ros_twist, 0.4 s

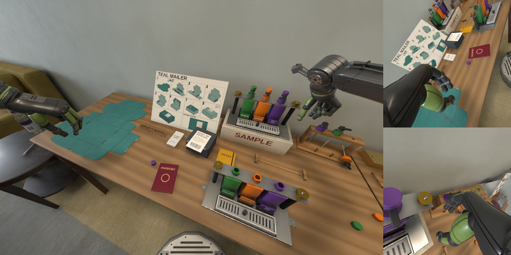R 524 -479 204, 0 1 -100, 26 -97 -1, 53, tips 14 12 124, 24 80 125, 6 81 125, -10 41 66, -21 39 59. L 399 398 238, 0 0 -100, -47 88 -1, 14, tips 15 -32 124, 23 -61 126, 7 -61 125, -10 -40 66, -21 -39 59. Base. Head 0 43. Camera 105 0 531, 73 0 -68, 0 -100 0

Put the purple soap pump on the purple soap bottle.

right_twist: {linear: {x: 0.036, y: -0.246, z: -0.034}, angular: {x: 0.00, y: 0.01, z: -0.12}}
right_gripper: {position: 0.054}
right_thumb: {thumb_x: 0.000, thumb_y: 0.000, thumb_z: 0.000}
right_index: {index_x: 0.000, index_y: 0.000, index_z: 0.000}
right_middle: {middle_x: 0.000, middle_y: 0.000, middle_z: 0.000}
right_ring: {ring_x: 0.000, ring_y: 0.000, ring_z: 0.000}
right_little: {little_x: 0.000, little_y: 0.000, little_z: 0.000}
left_twist: {linear: {x: 0.001, y: -0.001, z: 0.000}, angular: {x: 0.00, y: 0.00, z: 0.00}}
left_gripper: {position: 0.014}
left_thumb: {thumb_x: 0.000, thumb_y: 0.000, thumb_z: 0.000}
left_index: {index_x: 0.000, index_y: 0.000, index_z: 0.000}
left_middle: {middle_x: 0.000, middle_y: 0.000, middle_z: 0.000}
left_ring: {ring_x: 0.000, ring_y: 0.000, ring_z: 0.000}
left_little: {little_x: 0.000, little_y: 0.000, little_z: 0.000}
cmd_vel: {linear: {x: 0.000, y: 0.000}, angular: {z: 0.000}}
head: {pan: 0.00, tilt: 0.00}
